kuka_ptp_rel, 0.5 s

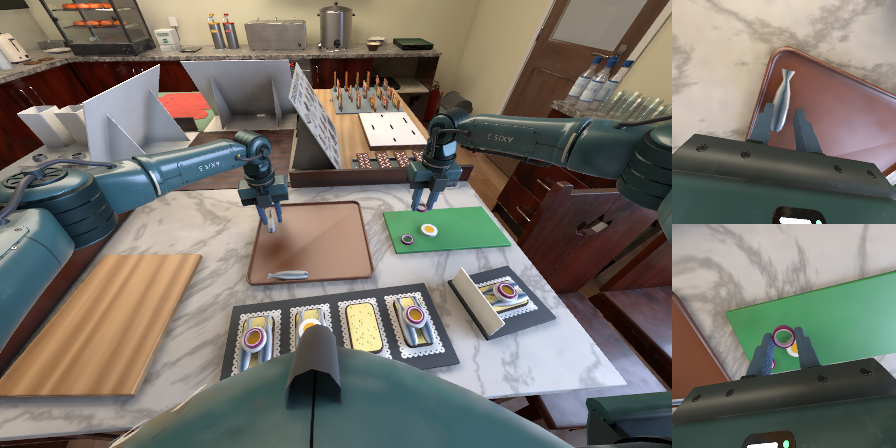R joints 95 37 -108 70 -81 77 31, 570 -264 63, 1 0 -100, 2 -100 0, 30. L joints 84 19 -95 58 -91 80 -132, 589 138 22, 1 -1 -100, 15 -99 1, 29. Torso joints 389. Base. Camera 110 -5 470, 71 -5 -71, -7 -100 0

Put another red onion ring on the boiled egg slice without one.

R: PTP_REL {A1 5.87, A2 0.68, A3 -2.08, A4 27.22, A5 -1.80, A6 -1.81, A7 25.72}
R: GRIP(26.0)
L: PTP_REL {A1 1.08, A2 -0.71, A3 0.37, A4 -0.26, A5 0.46, A6 1.17, A7 0.35}
L: GRIP(28.3)
SET_torso({t1 -1.5})
